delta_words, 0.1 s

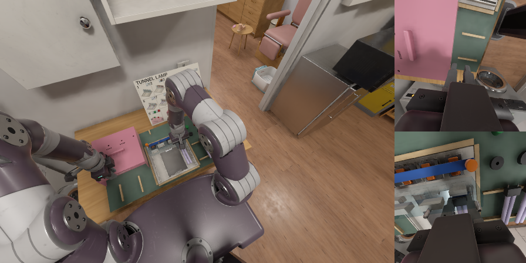R -95 761 402, 0 100 -1, 89 0 45, 31. L -374 651 198, 0 100 0, 44 0 -90, 18. Base. Camera 830, 0 84 54, 100 0 0

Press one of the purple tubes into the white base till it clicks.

R left 3 away 5 tipaway 0 close 31 L right 0 B500500500
